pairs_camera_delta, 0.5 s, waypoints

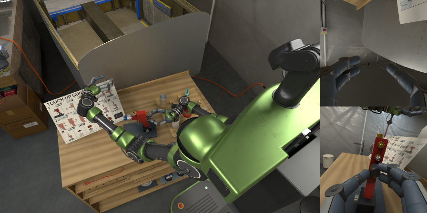R -53 72 1264, -99 12 -8, -13 -93 33, 14, tips 0 -15 145, 12 15 147, -12 16 147. L -307 -158 1161, 55 -59 59, -84 -40 37, 51, tips 0 34 145, 12 -33 146, -12 -34 146. Base. Camera 2066, -1 -61 -79

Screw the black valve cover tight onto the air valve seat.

R: position x=+0 y=+0 z=+2 rotation rx=+56.6 ry=-6.9 rz=+4.4 grip=+8 thumb thumb_x=+0 thumb_y=-3 thumb_z=+0 index index_x=+0 index_y=+4 index_z=+0 middle middle_x=+0 middle_y=+3 middle_z=+0 | L: position x=+0 y=+0 z=+0 grip=-1 thumb thumb_x=+0 thumb_y=+0 thumb_z=+0 index index_x=+0 index_y=+0 index_z=+0 middle middle_x=+0 middle_y=+0 middle_z=+0 | base forward=+0 left=+0 turn_left=+0.0
